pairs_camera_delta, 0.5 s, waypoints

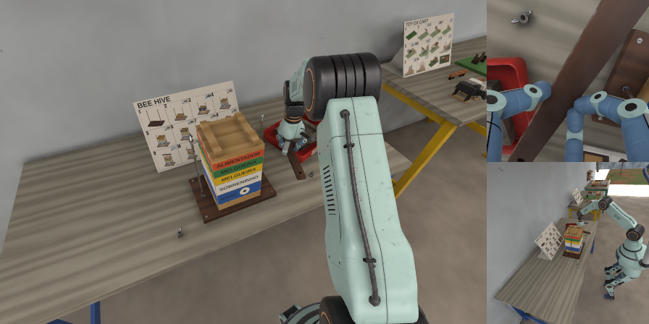R 174 -47 908, 4 66 75, -99 15 -7, 21, tips 0 -27 146, 6 13 140, -6 13 140. Base. Camera 1521, 0 -68 -74

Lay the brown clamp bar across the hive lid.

position x=-42 y=-92 z=-156 rotation rx=-0.2 ry=+18.6 rz=+20.0 grip=-15 thumb thumb_x=+0 thumb_y=+29 thumb_z=-14 index index_x=-14 index_y=-19 index_z=-14 middle middle_x=+14 middle_y=-19 middle_z=-14 | base forward=+0 left=+0 turn_left=+0.0
